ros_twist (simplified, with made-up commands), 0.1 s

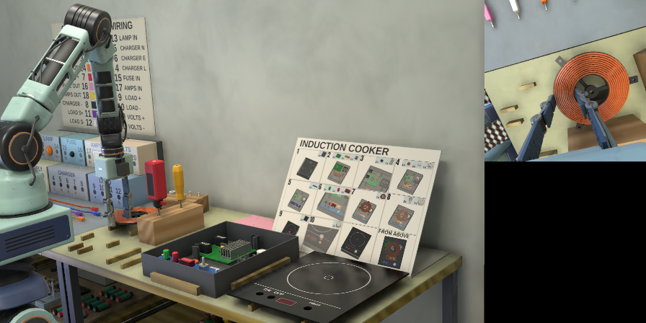R 439 188 51, -1 0 -100, 100 0 -1, 47. Base. Camera -723 -1419 613, 71 67 -21, 67 -74 -7

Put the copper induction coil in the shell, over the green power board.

twist: {linear: {x: -0.107, y: -0.008, z: 0.185}, angular: {x: 0.01, y: -0.01, z: -0.51}}
gripper: {position: 0.037}
cmd_vel: {linear: {x: 0.000, y: 0.000}, angular: {z: 0.00}}
